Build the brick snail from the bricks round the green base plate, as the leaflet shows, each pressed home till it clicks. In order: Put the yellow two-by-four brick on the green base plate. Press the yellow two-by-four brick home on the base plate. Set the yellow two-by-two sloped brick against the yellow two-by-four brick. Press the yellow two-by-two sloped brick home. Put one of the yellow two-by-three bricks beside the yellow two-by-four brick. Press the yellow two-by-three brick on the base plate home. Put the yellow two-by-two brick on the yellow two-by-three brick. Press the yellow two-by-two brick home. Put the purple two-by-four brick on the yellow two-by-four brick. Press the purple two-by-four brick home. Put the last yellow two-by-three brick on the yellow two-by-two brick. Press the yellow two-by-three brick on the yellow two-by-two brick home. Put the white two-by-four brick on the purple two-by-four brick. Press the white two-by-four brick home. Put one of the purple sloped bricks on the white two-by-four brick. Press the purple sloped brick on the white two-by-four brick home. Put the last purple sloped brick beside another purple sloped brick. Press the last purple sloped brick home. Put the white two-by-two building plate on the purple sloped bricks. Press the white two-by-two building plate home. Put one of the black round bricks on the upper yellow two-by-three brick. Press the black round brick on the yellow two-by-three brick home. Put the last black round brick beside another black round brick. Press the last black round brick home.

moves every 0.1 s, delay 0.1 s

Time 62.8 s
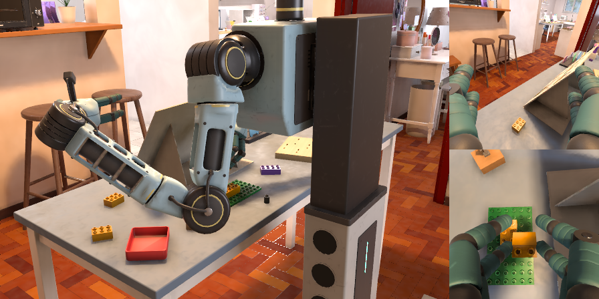C519 R498612547465582455422502563026t519479631i519521631m481522631r481479631e594584593 L424560498495509599600492506112t519566631i519434631m481434631r481566631e496597442

R493525450507499495500
R497517467
Rm500485496r500514496
R502504494
R503503498501500500500
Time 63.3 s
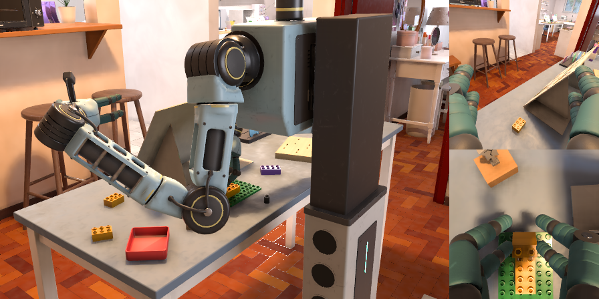C519 R495620532470587461422501562026t519479631i519521631m481522631r481479631e581593584 L424560498495509599600492506112t519566631i519434631m481434631r481566631e496597442

hold
R502502499
L502500498
hold
Rm500485495
R503503500
R504504501
hold
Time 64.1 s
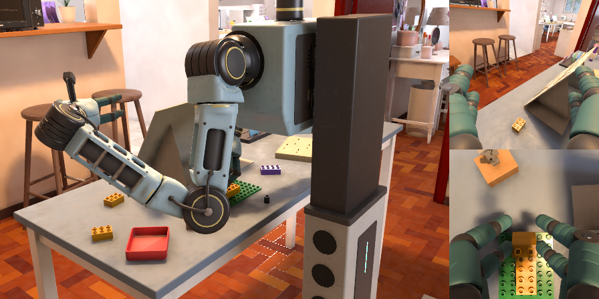C519 R495620531470587461422501562026t519479631i519521631m481521631r481479631e581593583 L424560498495509599600492506112t519566631i519434631m481434631r481566631e496597442

hold
hold
hold
R501507499501500501500
R500511499501500502500r500515495
R500516499m500485494
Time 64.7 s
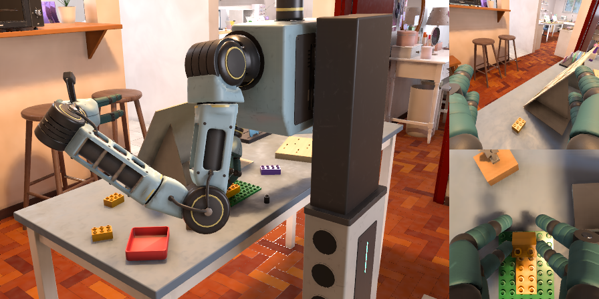C519 R495620532470587461422501562026t519479631i519521631m481521631r481479631e582592584 L424560498495509599600492506112t519566631i519434631m481434631r481566631e496597442

R501517499501500501500
R502514499
R502510500
R503507500
hold
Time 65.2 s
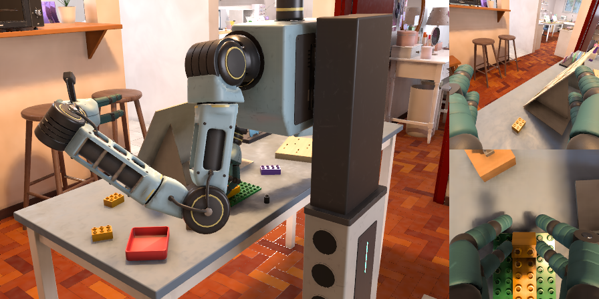C519 R495626532468587462422499562026t519479631i519521631m481521631r481479631e584593583 L424560498495509599600492506112t519566631i519434631m481434631r481566631e496597442

Rm500485495
R502502499r500516495
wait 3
R503502499500499500500
R503503499
R503504499
R502506499
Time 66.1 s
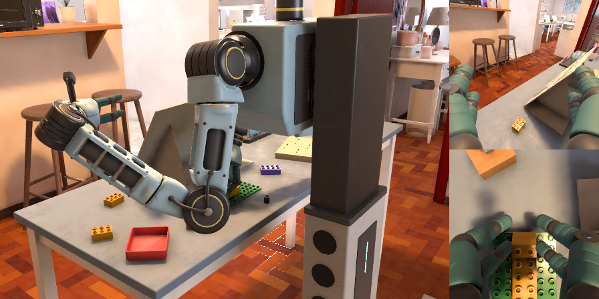C519 R495626532469587462421499562026t519479631i519521631m481521631r481479631e584593583 L424560498495509599600492506112t519566631i519434631m481434631r481566631e496597442

R502507499
hold
hold
hold
Rt500491500i500509500m500495497r500507497
Rm500496498r500505497
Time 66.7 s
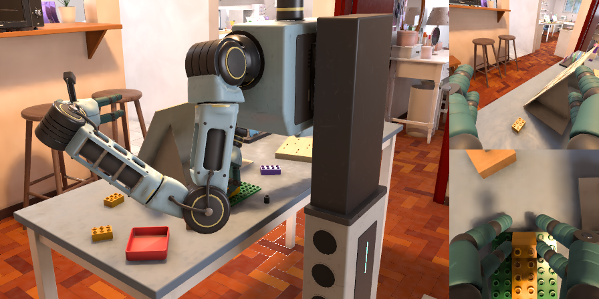C519 R495627532469587462421499562026t519479631i519521631m481521631r481479631e584593583 L424559498495509599600492506112t519566631i519434631m481434631r481566631e496597442

Rm500498498r500503497
Rm500499499r500502498
Rm500500499r500501499
Rm500501500r500499500
Rm500503500r500498500
Rm500504501r500497501
Rm500505501r500496501
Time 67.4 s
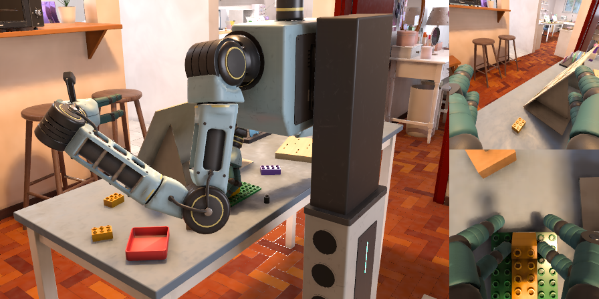C519 R495628532469587462421499562043t519470631i519530631m481524630r481477629e584593583 L424559498495509599600492506112t519566631i519434631m481434631r481566631e496597442

Rm500505501r500495501
Rr500495501
hold
R502500500
R502491500
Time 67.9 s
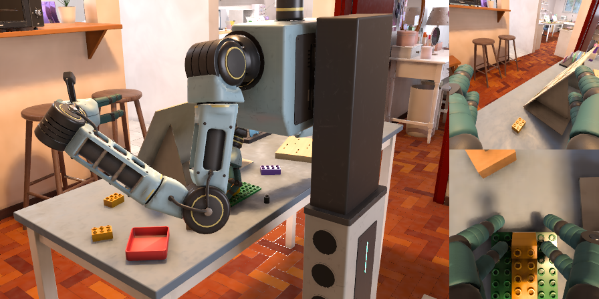C519 R495628532469587462421499562043t519470631i519530631m481529631r481471631e584593583 L424559498495509599600492506112t519566631i519434631m481434631r481566631e496597442

R502481500
R499480503
R496486508
R492494514
R490500516
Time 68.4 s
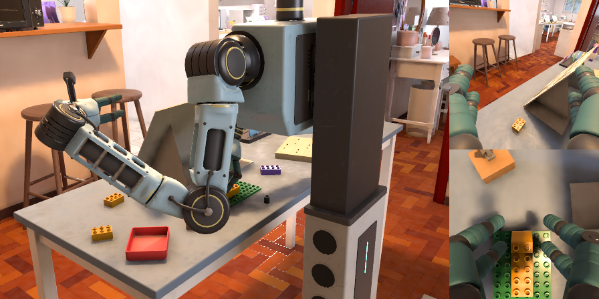C519 R494621533469587462421499562043t519470631i519530631m481530631r481470631e582592584 L424559498495509599600492506112t519566631i519434631m481434631r481566631e496597442

R493503513
R497506506
R500512501
R501517498
R501518497501500500500
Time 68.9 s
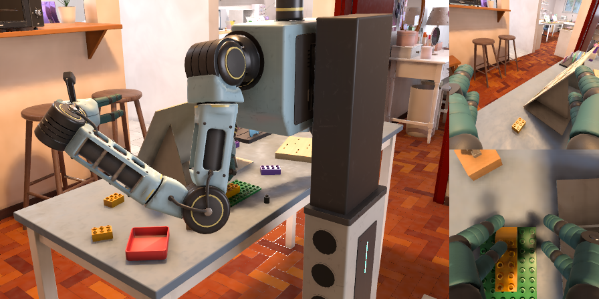C519 R491622538469587461421499562043t519470631i519530631m481530631r481470631e581592586 L424560498495509599600492506112t519566631i519434631m481434631r481566631e496597442

R500516498
R500515498
R500512499r500498503
R502504501r500497504
R504495501
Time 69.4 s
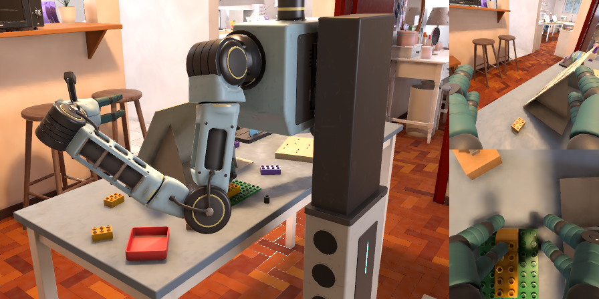C519 R491624537470587461421501562043t519470631i519530631m481530631r481472628e580592585 L425559498495509599600493506112t519566631i519434631m481434631r481566631e496597442

R510485497r500497504
R516478491r500497503
R516481490r500499500
Rr500501499
hold
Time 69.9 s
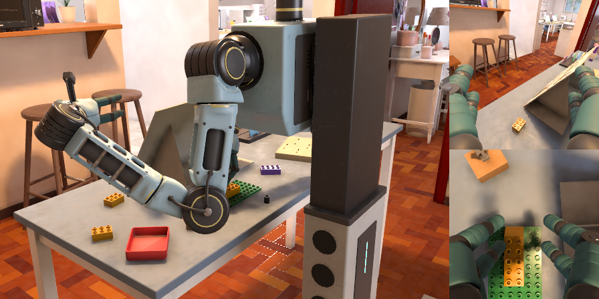C519 R494618536469587462422499562043t519470631i519530631m481530631r481468633e581592585 L424559498495509599600493506112t519566631i519434631m481434631r481566631e496597442

Rr500501499
hold
hold
R503498499 Lt500488500i500512500m500512500r500488500
R503495499
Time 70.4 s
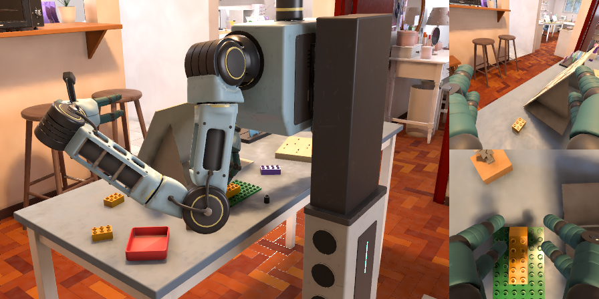C519 R494617535469587462421499562043t519470631i519530631m481530631r481470631e582592585 L424559498495509599600492506112t519566631i519434631m481434631r481566631e496597442

R502495499 Lt500489500i500511500m500511500r500489500
Lt500489499i500511499m500511499r500490499
Lt500489500i500511500m500511500r500489500
Lt500489500i500511500m500511500r500489500
Lt500495500i500510500m500510500r500489500
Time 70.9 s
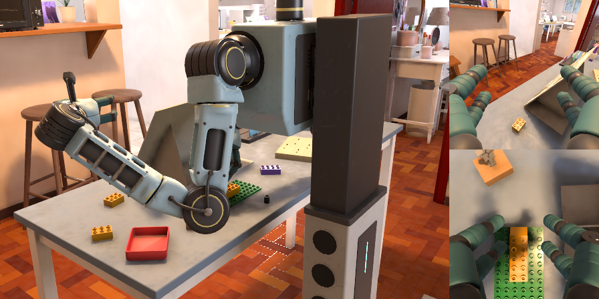C519 R494615535469587462421499562043t519470631i519530631m481530631r481470631e581592586 L424560498495509599600492506080t519547631i519451631m481451631r481549631e496597442

Lt500495500i500504500m500504500r500496500
Li500504500m500504500r500496500
Lt500493499i500510499m500510499r500490499
L503500497t500499500i500502500m500502500r500498500
L504500497
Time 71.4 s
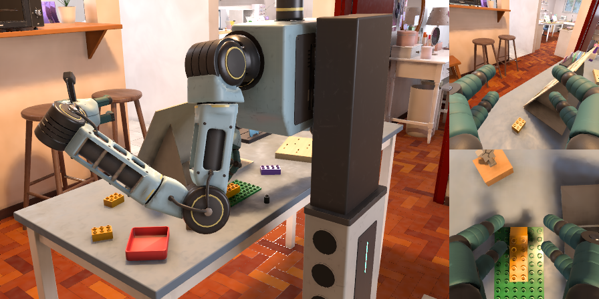C519 R494615535469587462421499562043t519470631i519530631m481530631r481470631e581592586 L424559498495509599600492506061t519538631i519461631m481461631r481539631e496597442

hold
hold
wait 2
L502499500502500499500
L502494504505501495500e482498503
L503485510510502489500e481498503
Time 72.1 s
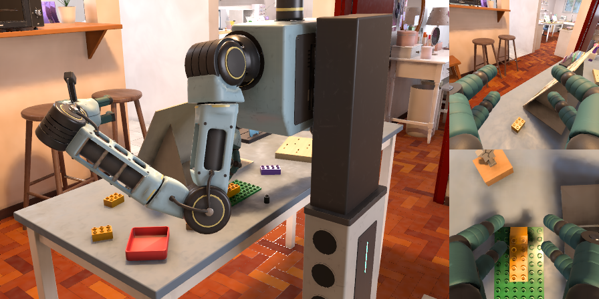C519 R494615535469587462421499562043t519470631i519530631m481530631r481470631e581592586 L425559498495509599600492506061t519539631i519461631m481461631r481539631e496597442

L503476516517503481500e480498503
L504467520523505472500e480498505
L503459523529509461500e480498506
L501453523533513451500e479498506
L497451522537519439500e478498507
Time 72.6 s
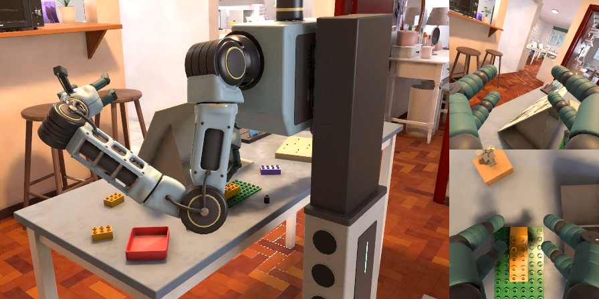C519 R494615535469587462421499562043t519470631i519530631m481530631r481470631e581592586 L425548505500486599593463495061t519539631i519461631m481461631r481539631e495597442

L490453519539525428500e478499508
L480462518541533416500e478499509
L468478519541540406500e478499510
L458500525540546398500e478498511
L452528536540550390500e478498513
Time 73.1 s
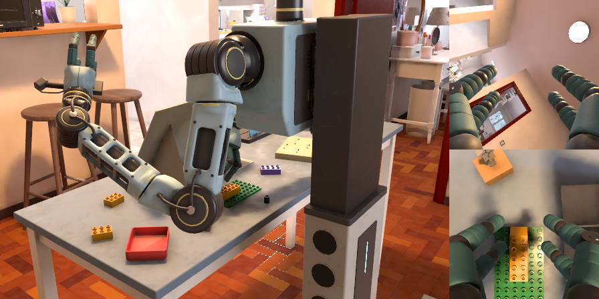C519 R494615535469587462421499562043t519470631i519530631m481530631r481470631e581592586 L419529514490437577508422438062t519539631i519461631m481461631r481539631e493596441

L449560548540551383500e476498514
L453591559538547377500
L467620566532540374500
L490638567524531374500
L508640554512521382500
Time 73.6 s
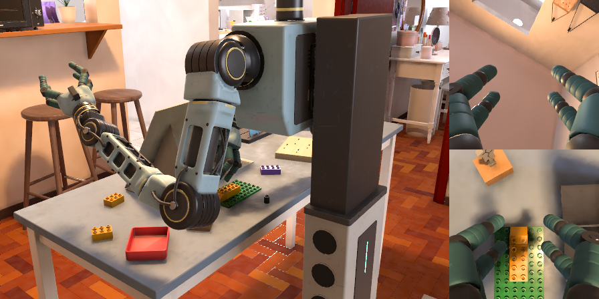C519 R494615535469587462421499562043t519470631i519530631m481530631r481470631e581592585 L396553533438460567423550460062t519539631i519461631m481461631r481539631e489595442

L518625534500513394500
L524602513490509407500
L530576497485507418500e441476517
L538552486483507427500e444474518
L542530479483508435500e450475519
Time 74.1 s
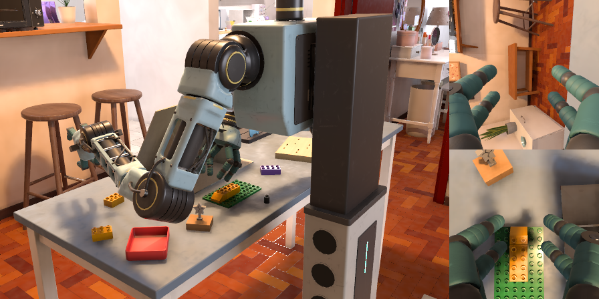C519 R494615535469587462421499562043t519470631i519530631m481530631r481470631e581592586 L401604548459547578543585471062t519539631i519461631m481461631r481539631e475591442

L542512475484508443500e457477521
L539499473486508452500e463479523
L534491474489508460500e469481523
L528487476491507468500e474485523
L521486481494506476500e478488524
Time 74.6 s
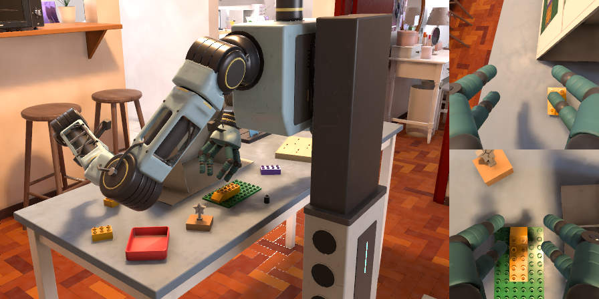C519 R494615535469587462421499562043t519470631i519530631m481530631r481470631e581592585 L418611539517573566585522453062t519539631i519461631m481461631r481539631e462582440

L514489486496504485500
L508493492498503492500
hold
hold
hold
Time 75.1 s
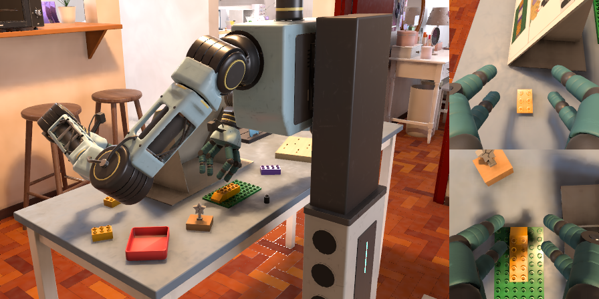C519 R494615535469587462421499562043t519470631i519530631m481530631r481470631e581592585 L424607534538571560585500447062t519539631i519461631m481461631r481539631e459578440

hold
hold
hold
L501501499
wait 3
L502519498
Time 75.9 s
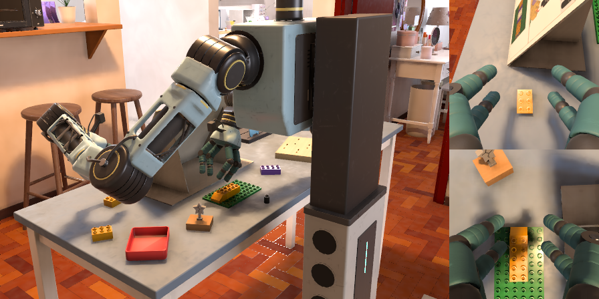C519 R494615535469587462421499562043t519470631i519530631m481530631r481470631e581592585 L424607535538571560585500447062t519539631i519461631m481461631r481539631e458578441

L502536498500498500500
L502535498
L501521498
hold
hold
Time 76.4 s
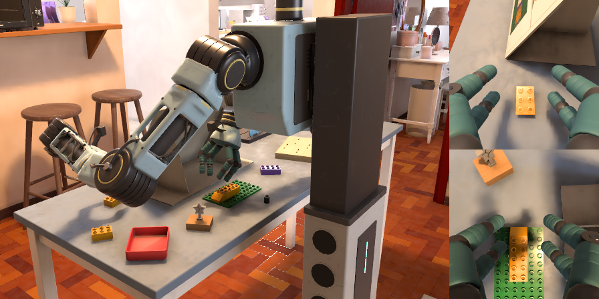C519 R494615535469587462421499562043t519470631i519530631m481530631r481470631e581592585 L424617535538571560585499447062t519539631i519461631m481461631r481539631e460581442

hold
hold
L503515498501500501500t500488500i500512500m500512500r500488500
L503529498
L504534498t500488500i500512500m500512500r500488500
L503528498t500498500i500505500m500505500r500495500
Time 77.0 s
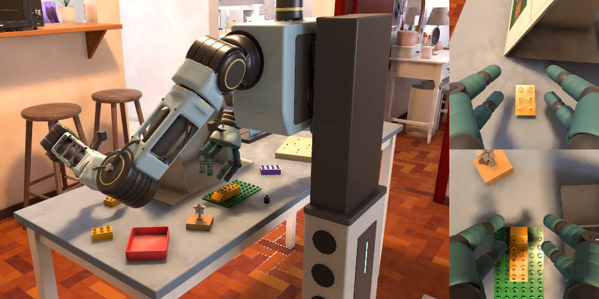C519 R494615535469587462421499562043t519470631i519530631m481530631r481470631e581592585 L424621535537570560585500447046t519530631i519468631m481468631r481532631e461582442

L502517498t500491498i500513497m500513497r500487497
L502509498t500495500i500505500m500505500r500495500
Lt500492498i500512497m500512497r500488497
Lt500484494i500524490m500526489r500474489
Lt500480491i500531484m500534483r500466483
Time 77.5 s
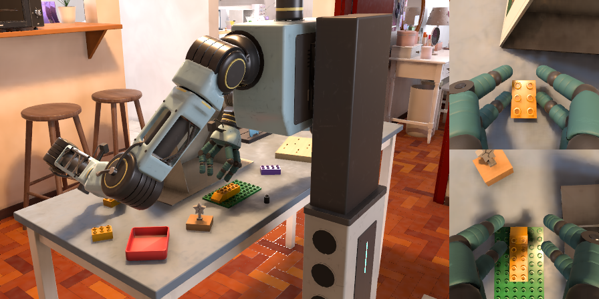C519 R494615535469587462421499562043t519470631i519530631m481530631r481470631e581592585 L424628535537570560585500447024t519521630i519480630m481478631r481522631e462583443

Lt500505503i500492503m500501501r500500501
Lt500512505m500500501
hold
hold
Lm500503500
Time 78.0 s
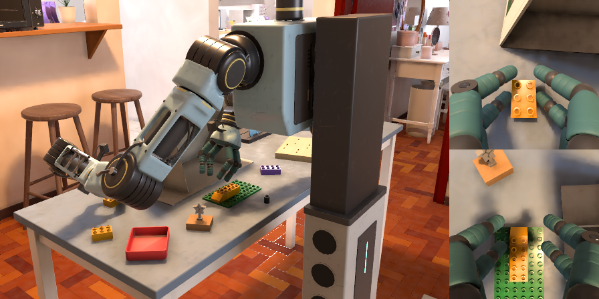C519 R494615535469587462421499562043t519470631i519530631m481530631r481470631e581592586 L424628535537571560585500447021t519519631i519482630m481477631r481523632e462583443

hold
Lr500497499
R506500510499499501500 L502498498m500503499
R512497529497497503500 L502492498
R520494547495496505500 L502484498m500504499r500497499
R525493556494496506500 L502475498r500496499
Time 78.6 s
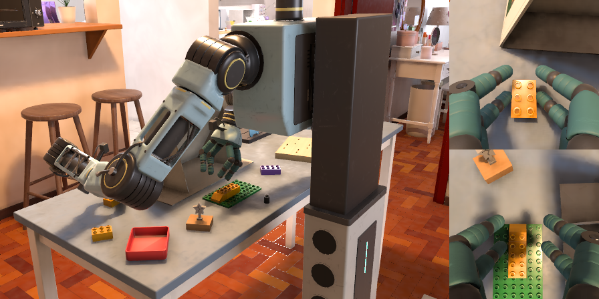C519 R495614538468586460421499561043t519470631i519530631m481530631r481470631e584590588 L424628535537571560585500447025t519521631i519479631m481478632r481523631e462583443

R530493558495498505500 L513472494501500500500m500504499
R532492558495500505500 L532475487503501500500
R536492557496502504500 L551481480505502500500m500505499
R540491556496505504500 L562483478507503500500r500495499
R539491550497507503500e533455512 L566483480507503500500
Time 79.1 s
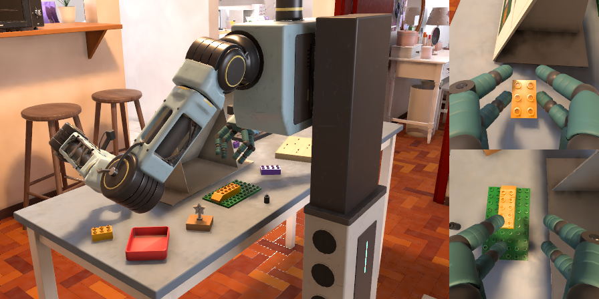C519 R506610562464580452419498559044t519470631i519530631m481530631r481470631e606573599 L432617532537570561584502446025t519521631i519479631m481478632r481522631e465582435

R535493540497507502500e523469503 L567483485506503500500
R531498527497506500500e514491494 L568485493504503499500m500505498
R528501517497505499500e509505489 L569487500503503499500r500494499
R529498516497506499500e509505489 L568490508
R528490522497507502500e511504487 L566494515500502499500
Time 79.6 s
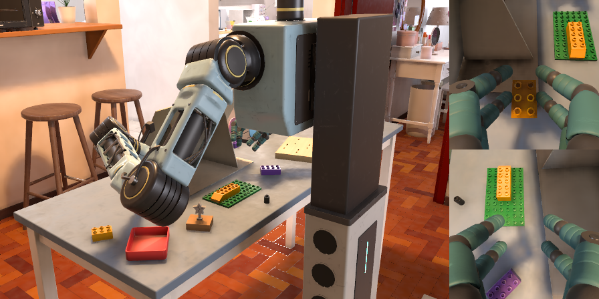C519 R517606578457576451423498564044t519470631i519530631m481530631r481470631e621555601 L460610528540565564582507443025t519521631i519479631m481478631r481522631e477580421

R533485531497511502500 L564499522499502499500m500506498r500494498
R537482539497515502500 L563504527498502499500m500506499
R538477543498518501500 L562508530497502499500r500493498
R535473544499519501500 L561513533496502500500
R533471543500520500500 L559516535496502500500
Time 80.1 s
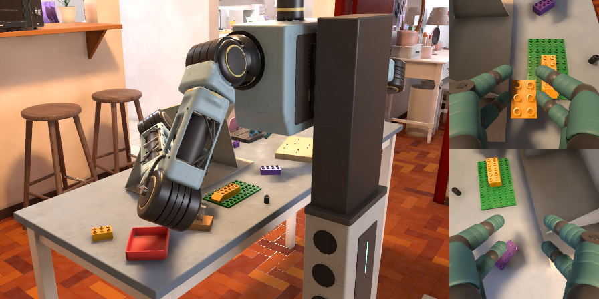C519 R528600593448575458435498576044t519470631i519530631m481530631r481470631e633560583 L486609539542566562581505441025t519521631i519479631m481478631r481522631e482586426

R530469542500522500500 L558519536496501500500m500507498
R527467541500523500500e496496513 L555520534496501500500
R524465539500523499500 L550520531496501500500r500493498
R521464537500523499500 L539517524
R517463535500523499500 L524511513m500508498
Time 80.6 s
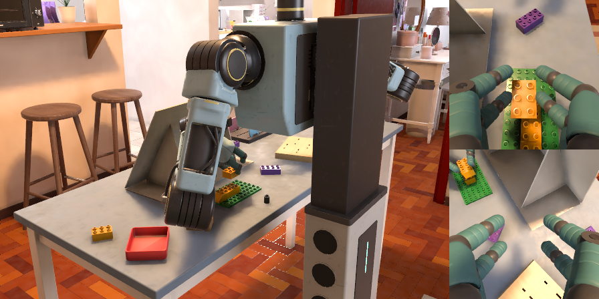C519 R540587612439576477462498593044t519470631i519530631m481530631r481470631e636563573 L509616554543569558580501439025t519521631i519479631m481478631r481522631e490596444

R514464532499522499500 L511506504499500501500
R511466529500520499500
R508473521500515499500 Lr500492498
R505484512500509499500
R503493504
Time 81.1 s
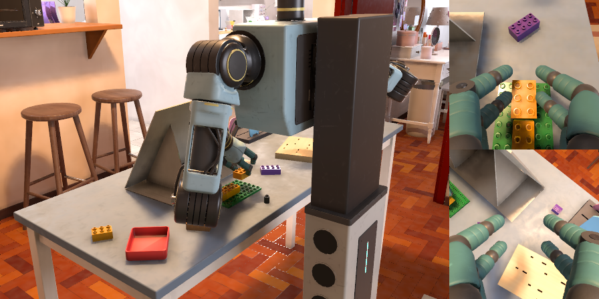C519 R545572627437577495491499600044t519470631i519530631m481530631r481470631e634563576 L515618558543570557579500439025t519521631i519479631m481478631r481522631e493598448

Lm500509498
hold
R501499497500500501500
L501503498
L500509496500501500500
L499515494500502500500
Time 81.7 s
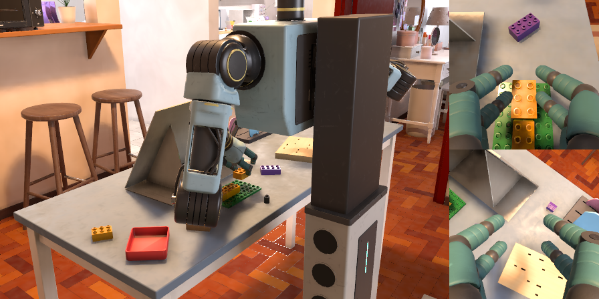C519 R545571628437578498495499600044t519470631i519530631m481530631r481470631e634562577 L515618558543570556579500439025t519521631i519479631m481478631r481522631e493598448

L498519494500502500500r500491498
L499519495r500491497
L500515497
L501511497m500509497
L501507497m500510497
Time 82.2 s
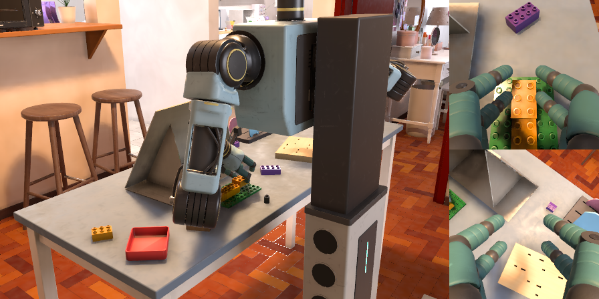C519 R545571628437578498495499600044t519470631i519530631m481530631r481470631e634562577 L514624557545570556578500438025t519521631i519479631m481478631r481522631e492597447

hold
Lr500490497
L501502498
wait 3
L500502498m500510497
L500503498
L500504498
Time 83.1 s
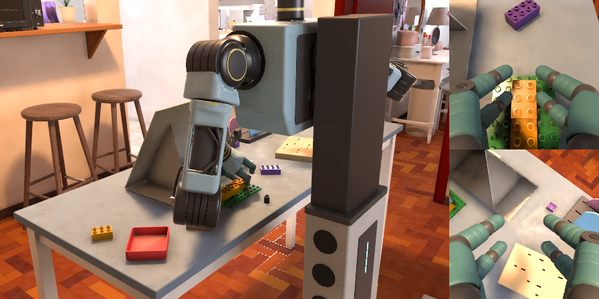C519 R545571628437578498495499600044t519470631i519530631m481530631r481470631e634562577 L514626557545570556578500438025t519521631i519479631m481478631r481522631e492597446

L501505497r500489497
L501506497
hold
Lm500511497
R501500498
hold
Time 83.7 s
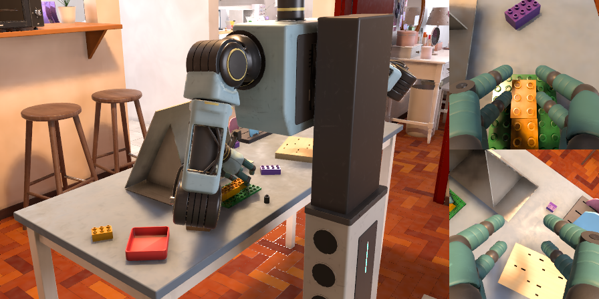C519 R545571628437578498495499600044t519470631i519530631m481530631r481470631e634562577 L514626557545570556578500438025t519521631i519479631m481478631r481521631e492597446

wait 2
L501502498
L501500498
hold
L502501497500499500500
Lr500489497
Lm500512496
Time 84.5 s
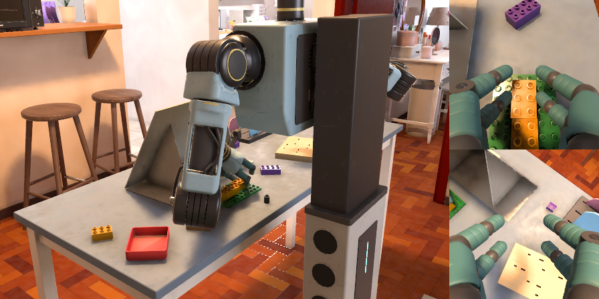C519 R545571629437578498495499600044t519470631i519530631m481530631r481470631e634562577 L514626557544570556578500438025t519521631i519479631m481478631r481521631e492597446

L502502498
Lr500488497
hold
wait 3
L501503496
hold
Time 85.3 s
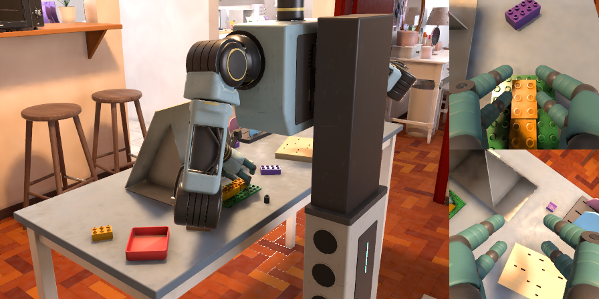C519 R545571628437578498495499600044t519470631i519530631m481530631r481470631e634562577 L514626557544570556579500438025t519521631i519479631m481479631r481522631e493597446

Lr500487497
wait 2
L500503498r500487496
L500503498500501501500
hold
L500503498
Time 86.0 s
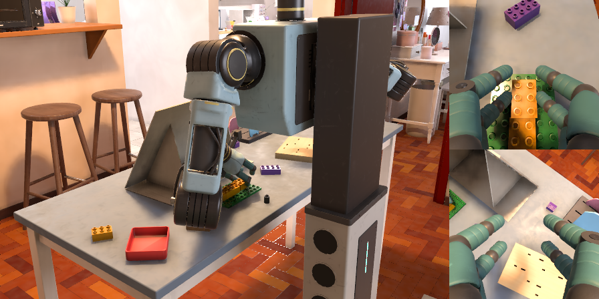C519 R545571628437578498495499600044t519470631i519530631m481530631r481470631e634562577 L514626556544570556579500438025t519521631i519479631m481479631r481521632e493597445

L500505498500501500500m500512497
L500506498r500487495
L500506498
hold
hold
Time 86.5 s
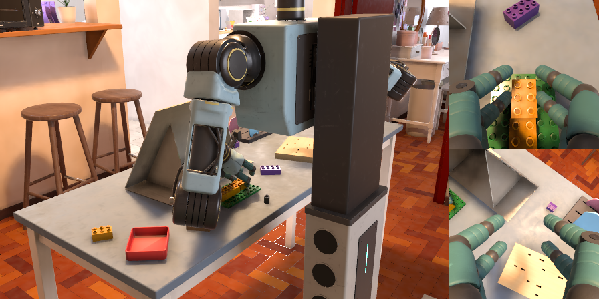C519 R545571628437578498495499600044t519470631i519530631m481530631r481470631e634562577 L514627556545570556578500437025t519521631i519479631m481479631r481521631e492597446

hold
L500503497m500512497
L500501496r500486496
L500501498
L501502500
Lm500513496
hold
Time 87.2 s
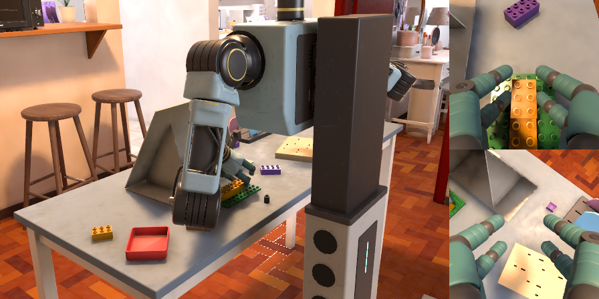C519 R545571628437578498495499600044t519470631i519530631m481530631r481470631e634562577 L514627556545570556578500437025t519521631i519479631m481478631r481521631e492597446

L501502499
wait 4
Lm500514495
hold
L501504497
L501505497
Lr500486496
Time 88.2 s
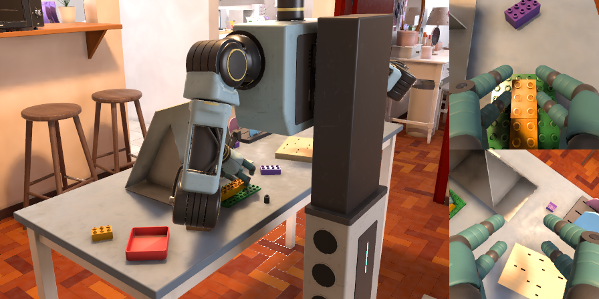C519 R545571628437578498495499600044t519470631i519530631m481530631r481470631e634562577 L514627557545570556578500437025t519521631i519479631m481479631r481521631e492597446

L501505498
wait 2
Lt500507500i500493500m500508497r500492497
Lt500509501i500491500m500503498r500497498
Lt500508500m500502498r500498498
Lm500501498r500499498
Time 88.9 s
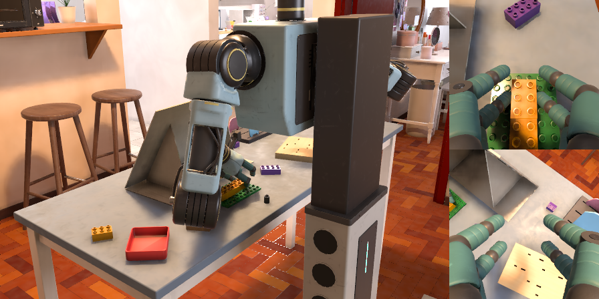C519 R545571628437578498495499600044t519470631i519530631m481530631r481470631e634562577 L514627557545570556578500437035t519526631i519475631m481478631r481522631e492597446

Lm500499499r500501499
L501502497m500498500r500502500
Lm500497500r500503500
Lm500496501r500505501
Lm500495501r500505501
Lm500495501r500504501
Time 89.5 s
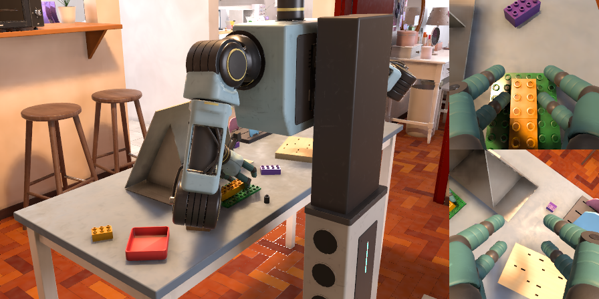C519 R545571628437578498495499600044t519470631i519530631m481530631r481470631e634562577 L514628556545570556578500437044t519530631i519470631m481475630r481525630e492597446

Lr500503501
hold
hold
L501491498
L500481498
L496479501
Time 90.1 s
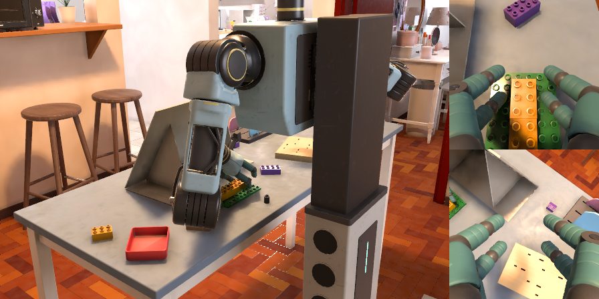C519 R545571628437578498495499600044t519470631i519530631m481530631r481470631e634562577 L514627556545570556578500437044t519530631i519470631m481470631r481530631e492597446

L490486504
L484495508
L481500510
L485503507
L493506503
